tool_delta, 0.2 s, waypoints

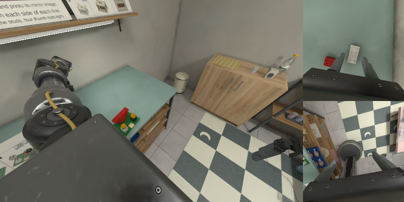R 327 290 33, 0 100 0, 77 0 -64, 110. L -626 580 541, -18 98 -12, -52 1 86, 52. Base. Head 40 47. Camera 639, 1 74 67, 100 -1 0

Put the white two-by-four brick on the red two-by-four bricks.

R500500499500500500500 L495502538498500500500 B500500500
